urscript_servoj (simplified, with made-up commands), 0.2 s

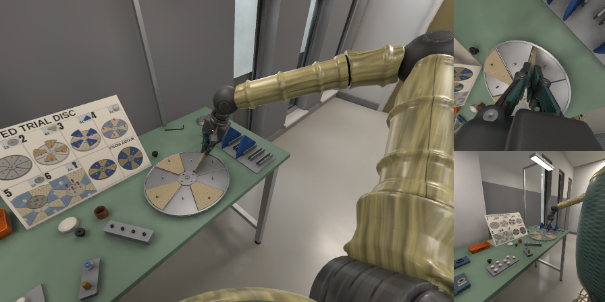R joints 132 60 40 119 -84 -50 105, 690 -301 94, 28 20 -94, -76 -55 -35, 6. Torso joints 605. Base. Head -31 41. Camera 123 -45 612, 65 -39 -65, -52 -86 0
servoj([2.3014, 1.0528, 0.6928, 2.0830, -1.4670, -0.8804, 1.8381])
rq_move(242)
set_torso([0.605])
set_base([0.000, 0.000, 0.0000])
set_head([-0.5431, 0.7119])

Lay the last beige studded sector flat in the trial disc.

servoj([2.2996, 1.0509, 0.6933, 2.0809, -1.4656, -0.8789, 1.8372])
rq_move(150)
set_base([0.000, 0.000, 0.0001])
